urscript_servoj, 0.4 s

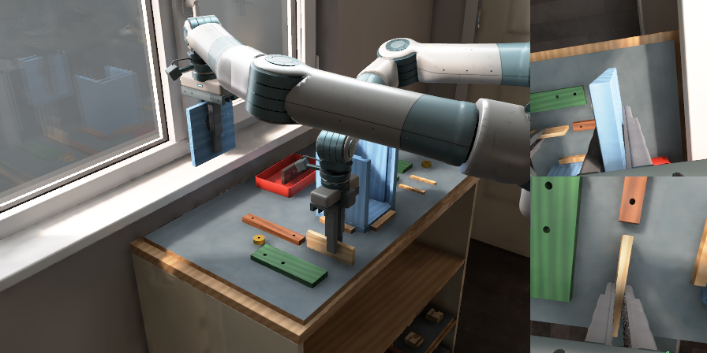R joints 87 0 -107 94 -94 73 -79, 504 117 48, 0 0 -100, -10 -99 0, 11. L joints 101 21 -96 56 -80 94 -62, 776 204 280, 0 0 -100, 99 -11 0, 11. Torso joints 699. Base. Camera -33 1121 816, 52 -72 -45, -82 -57 -4
servoj([1.5231, -0.0015, -1.8666, 1.6475, -1.6479, 1.2814, -1.3713]) # right
rq_move(233) # right
servoj([1.7638, 0.3725, -1.6773, 0.9723, -1.4034, 1.6389, -1.0801]) # left
rq_move(233) # left
set_torso([0.699])
set_base([0.000, 0.000, 0.0000])

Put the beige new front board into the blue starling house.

servoj([1.5512, 0.0049, -1.8431, 1.6646, -1.6204, 1.3034, -1.3389]) # right
rq_move(255) # right
servoj([1.7642, 0.3729, -1.6772, 0.9732, -1.4034, 1.6392, -1.0795]) # left
rq_move(255) # left
